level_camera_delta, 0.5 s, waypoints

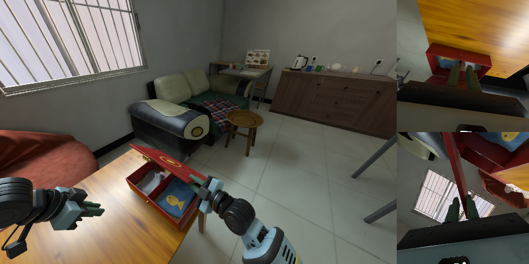R -28 455 317, -70 18 69, -44 66 -61, 17. L -324 446 204, 24 91 35, -82 0 57, 17. Base. Head 5 35. Camera 1248, 0 57 82, 100 0 0

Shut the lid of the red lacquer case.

R485520480513502488499 L500499500 B500500500 E501500
